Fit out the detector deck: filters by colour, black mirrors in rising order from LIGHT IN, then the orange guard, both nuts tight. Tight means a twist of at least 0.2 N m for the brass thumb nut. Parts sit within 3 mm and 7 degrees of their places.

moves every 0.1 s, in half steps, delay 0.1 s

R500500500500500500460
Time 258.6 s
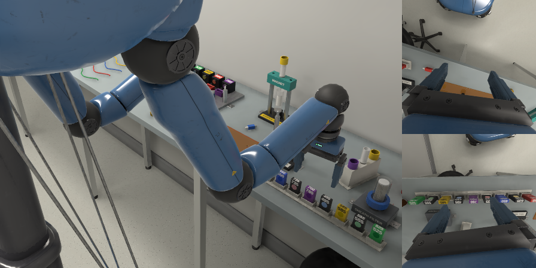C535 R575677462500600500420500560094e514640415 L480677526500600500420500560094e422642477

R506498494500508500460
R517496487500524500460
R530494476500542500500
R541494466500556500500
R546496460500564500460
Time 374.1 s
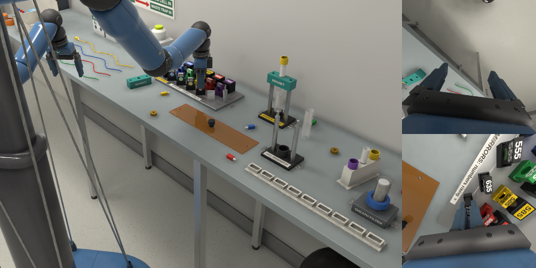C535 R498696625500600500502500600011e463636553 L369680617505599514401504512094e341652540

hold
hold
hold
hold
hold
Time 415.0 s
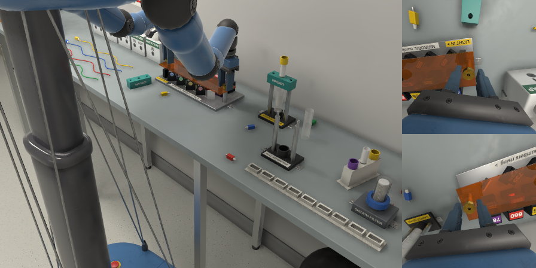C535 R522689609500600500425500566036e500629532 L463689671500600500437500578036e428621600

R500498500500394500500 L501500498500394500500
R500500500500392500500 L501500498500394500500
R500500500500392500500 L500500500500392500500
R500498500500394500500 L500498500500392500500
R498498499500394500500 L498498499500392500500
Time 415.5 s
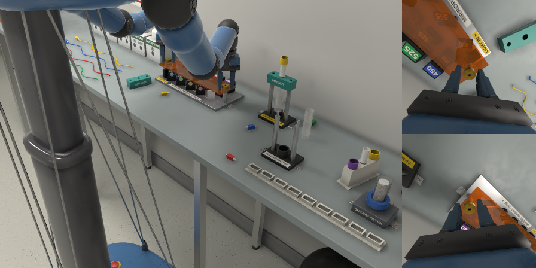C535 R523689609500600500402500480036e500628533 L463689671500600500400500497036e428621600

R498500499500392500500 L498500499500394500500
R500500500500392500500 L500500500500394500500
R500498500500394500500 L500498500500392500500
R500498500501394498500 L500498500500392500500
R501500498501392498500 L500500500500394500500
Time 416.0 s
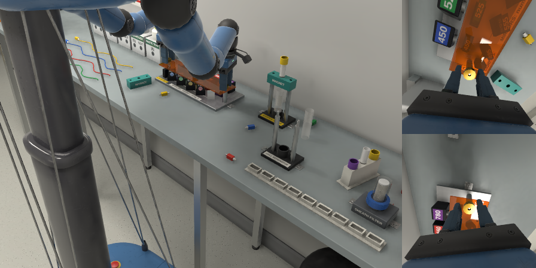C535 R523689609500600500476500403036e500629532 L463689671500600500460500408036e428621600

R501500498500392500500 L500500500500394500500
R500500500500394500500 L501498498500392500500
R500500500500394500500 L500498500500394500500
R498498499498420499500 L500500500500422500500
R498498499500466500500 L498500499500464500500
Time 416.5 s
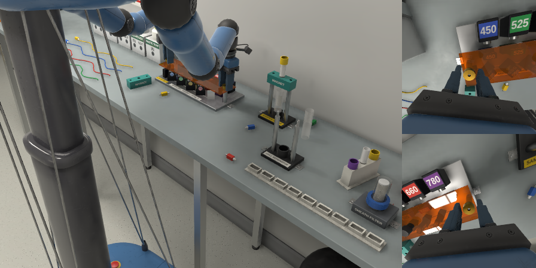C535 R523689609500600500563500422036e500629532 L463689671500600500549500413036e428621600

R500500500500492500500
R501500498500500500464 L500498500500500500464
R500498500
hold
hold
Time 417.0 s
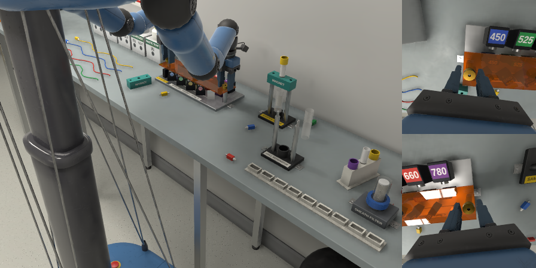C535 R523689609500600500574500433036e500629532 L463689671500600499562500422036e428621600

hold
hold
hold
R501500498500528500500 L498500499502528501500
R501500498500570500500 L498500499502570501500
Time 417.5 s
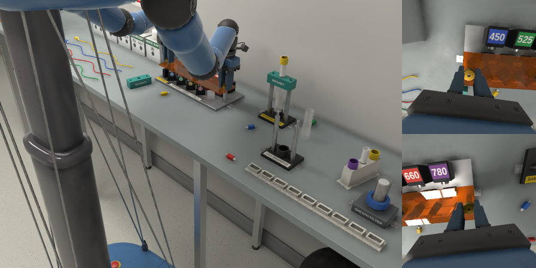C535 R523689609500600500572500431024e500629532 L463689671500600499560499420024e428621600

R501500498500594500500 L498500499500596500500
R501500498500602500500 L497500501500602500500
R500500500500602500500 L497500501500602500500
R500500500500602500500 L499500502500602500500
R500500500500602500500 L499500502500604500500
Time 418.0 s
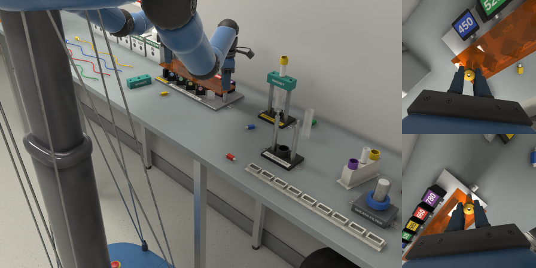C535 R523689609500600500490500400024e500628533 L463689671500600500474499403024e428621600

R500500500500602500500 L498500503501604498500
R500498500500602500500 L498500503501604498500
R500498500500602500500 L498500503500602500500
R500498500500604500500 L498500503500604500500
R500498500500604500500 L500500504500604500500
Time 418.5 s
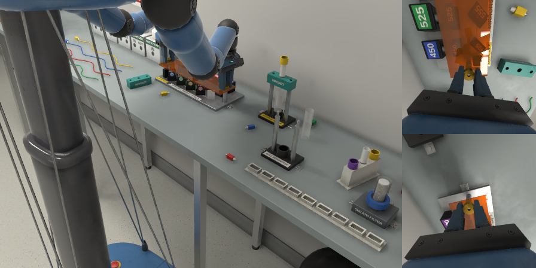C535 R522689609500600500412500453024e500628533 L463689671500600499405500468024e428622600

R500498500501602498500 L500498504501604498500
R502498501501602498500 L500498504501602498500
R502498501500602500500 L500498504501602498500
R502498501500602500500 L500498504501604498500
R502498501501602498500 L502498504501604498500
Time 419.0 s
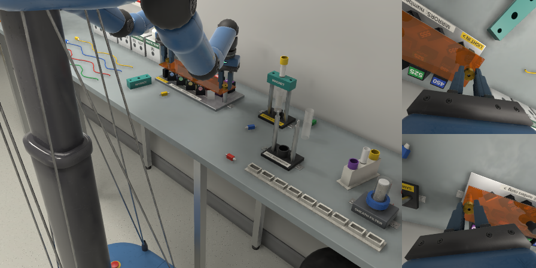C535 R522689609500600500412500547024e500629532 L463689671500600499421500561024e428621600

R502498501501602498500 L502498504501604498500
R502498501500604500500 L502498504501604498500
R502498501500602500500 L502498504501602498500
R502498501501602498500 L503498502501602498500
R502498501501604498500 L503498502501604498500
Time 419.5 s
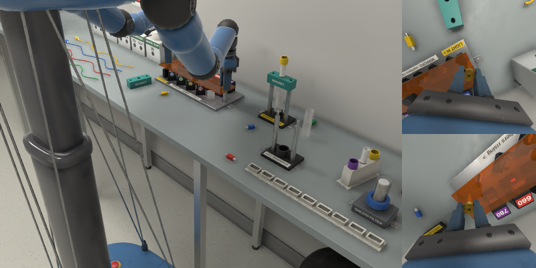C535 R522689609500600500490500599024e500629532 L462689671499600500506500600024e428622600

R503498499500602500500 L502498501498604499500
R503498499500602500500 L502498501498604499500
R503498499501602498500 L502498501500604500500
R503498499501602498500 L502498501501604498500
R503498499500604500500 L503498499500604500500
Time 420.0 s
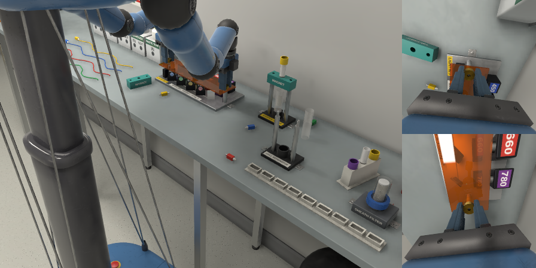C535 R522689609500600500577500564024e500629532 L463689671500600500587500550024e428621600

R501498498501602498500 L503498499500602500500
R501498498501574498500 L501498498500574500500
R501498498500534500500 L500498500500532500500
hold
hold
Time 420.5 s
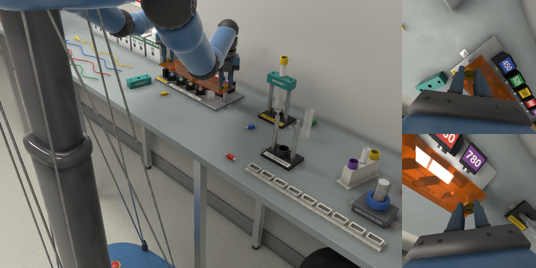C535 R522689609500600500600500505024e500628533 L463689671500600500599500488024e428621600

L500498500500500500500
R501498498500498500512 L501498498500500500512
hold
hold
R501498498500500500500
hold
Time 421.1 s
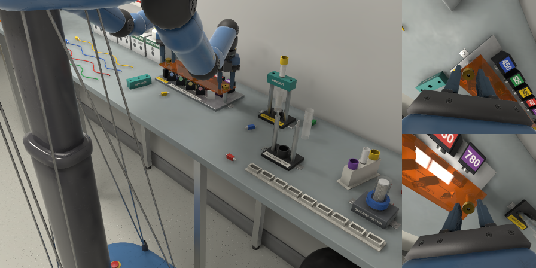C535 R523689609500600500600500505036e500629532 L463689671500600500599500488036e428621600

R498500499500490500500 L500500500500490500500
R498502499500472500500 L499502502500474500500
R498502499500446500500 L498500499500446500500
R500500500500416500500 L498498499500414500500
R500498500500398500500 L500500500500398500500
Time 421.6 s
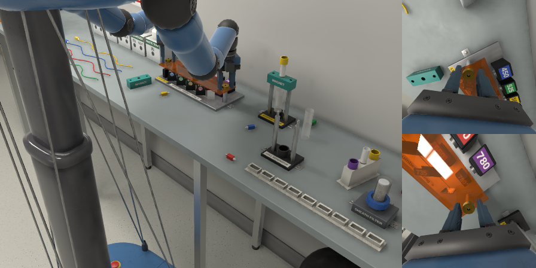C535 R523689609500600500590500545036e500629532 L463689671500600500596500529036e428621600

R500498500500394500500 L500500500500394500500
R500500500500392500500 L500498500500392500500
R500500500500392500500 L500498500500394500500
R498498499500392500500 L500500500500394500500
R498498499500394500500 L501500498500392500500
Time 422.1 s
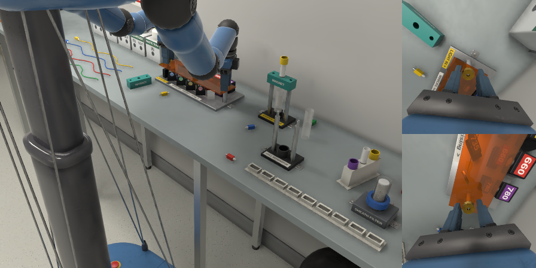C535 R523689609500600500508500600036e500629532 L463689671500600500525500597036e428621600

R500500500500394500500 L501498498500392500500
R500500500500392500500 L498498499500394500500
R501500498498392499500 L498500499500394500500
R501500498498392499500 L500500500500392500500
R500498500500392500500 L500500500500392500500
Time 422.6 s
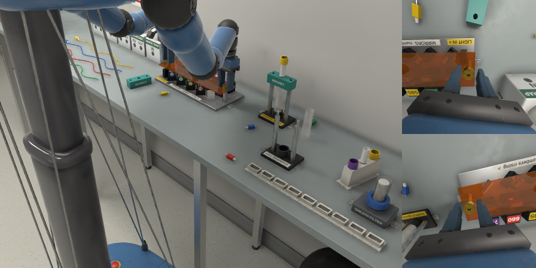C535 R523689609500600500419500558036e500628533 L463689671500600500430500571036e428621600

R500498500500394500500 L500498500500392500500
R498500499500394500500 L501498498500392500500
R498500499500392500500 L501498498500394500500
R500500500500392500500 L498500499500394500500
R500498500500394500500 L498500499500392500500
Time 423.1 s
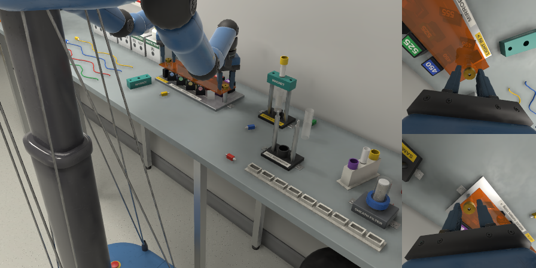C535 R523689609500600500405500470036e500629532 L463689671500600500401500487036e428621600

R500498500500394500500 L500500500500392500500
R500500500498392499500 L500500500500394500500
R500500500500392500500 L500498500500392500500
R498498499500394500500 L500498500500392500500
R499498497500394500500 L500498500500394500500
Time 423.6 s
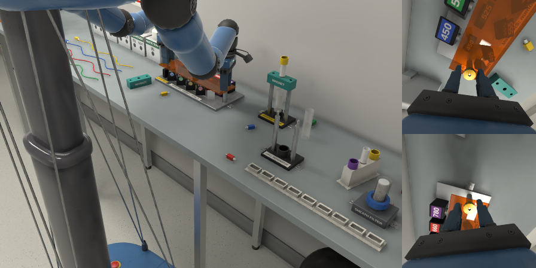C535 R523689609500600500486500401036e500628532 L463689671500600500470500405036e428621600

R501500498500392500500 L500500500500394500500
R500500500500392500500 L500500500500392500500
R500500500500394500500 L500498500500392500500
R500498500500422500500 L500498500500422500500
R500498500500464500500 L498500499500466500500
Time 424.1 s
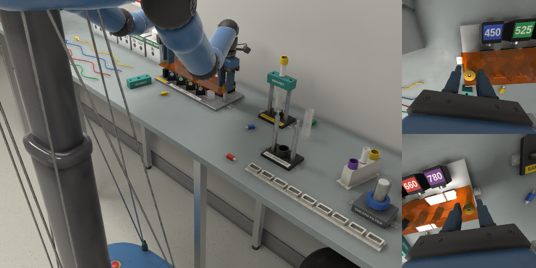C535 R523689609500600500572500430036e500628532 L463689671500600499559500419036e428621600

hold
R498500499500500500464 L501498498500500500464
hold
hold
hold
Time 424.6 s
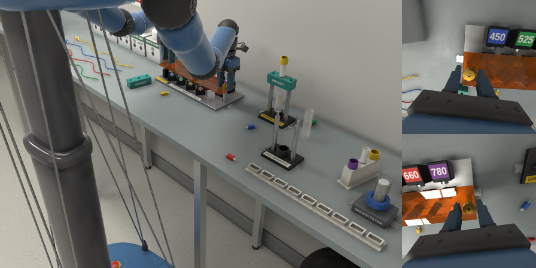C535 R522689609500600500574500433033e500628533 L463689671500600499562500421035e428621600

hold
hold
hold
R501500498500528500500 L498500499500526500500
R501500498500570500500 L498500499500570500500
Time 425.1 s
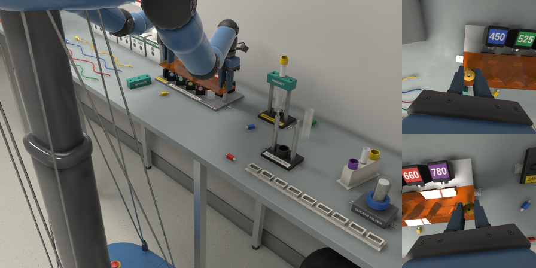C535 R522689609500600500568500427024e500628533 L463689671500600499555500417024e428621600

R501500498500594500500 L497500501500596500500
R500500500500602500500 L499500502501602498500
R500500500501604498500 L499500502501602498500
R500498500501602498500 L499500502500602500500
R500498500500602500500 L499500502500604500500
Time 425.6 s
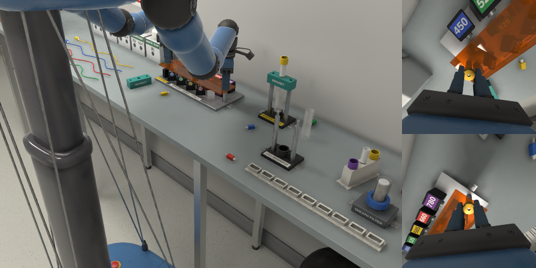C535 R522689609500600500480500402024e500628533 L463689671500600500465499406024e428621600

R500498500500602500500 L499500502501604498500
R500498500500602500500 L498500503501604498500
R500498500500602500500 L498500503500602500500
R500498500500604500500 L498500503500602500500
R500498500500604500500 L500500504501604498500
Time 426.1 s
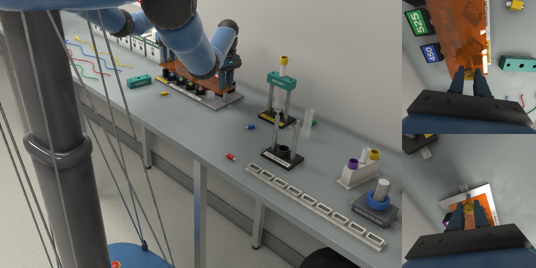C535 R522689609500600500412500453024e500628533 L463689671500600500405500468024e428621600

R500498500501602498500 L500500504501604498500
R500498500501602498500 L500500504501604498500
R500498500500602500500 L500498504501604498500
R500498500500602500500 L501498503501602498500
R502498501500604500500 L502498504501604498500
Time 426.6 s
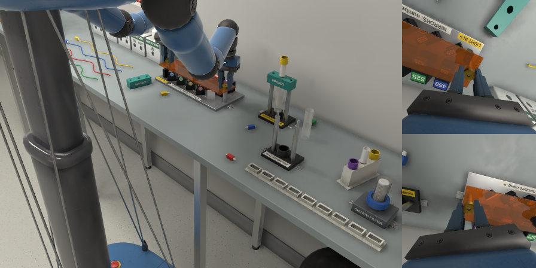C535 R522689609500600500417500555024e500629533 L463689671500600500427500568024e428622600

R502498501500604500500 L502498504501604498500
R502498501501602498500 L502498504501604498500
R502498501501602498500 L502498504500604500500
R502498501500602500500 L503498502500602500500
R502498501500602500500 L502498501499602497500
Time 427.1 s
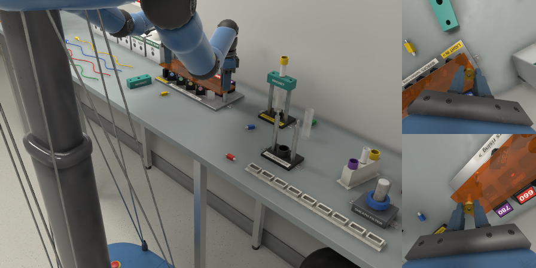C535 R522689609500600500490500600024e500628533 L462689671499600500507500600024e428622600

R502498501501602498500 L502498501498604499500
R502498501501604498500 L502498501500604500500
R503498499500602500500 L502498501500602500500
R503498499501602498500 L503498499500602500500
R501498498501602498500 L503498499500602500500
